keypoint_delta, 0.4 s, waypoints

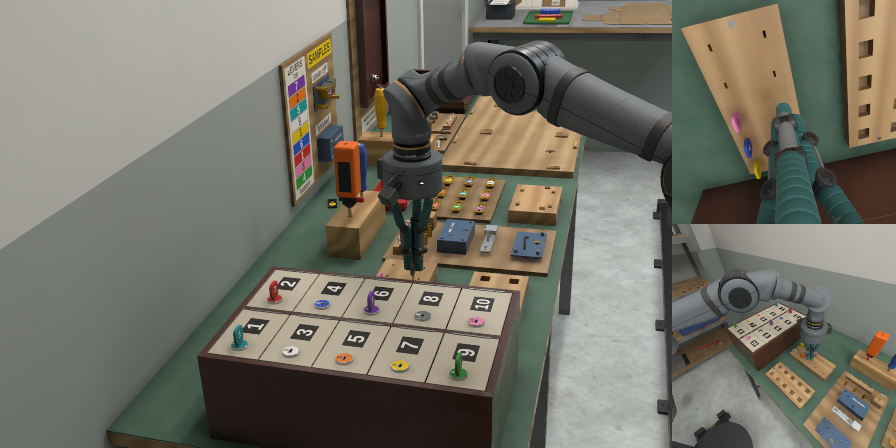R 95 677 1311, -1 100 -1, 98 1 20, 5. Base. Camera 755, -3 41 91, 100 6 0

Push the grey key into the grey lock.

R496416408507501500496501498 B500500500
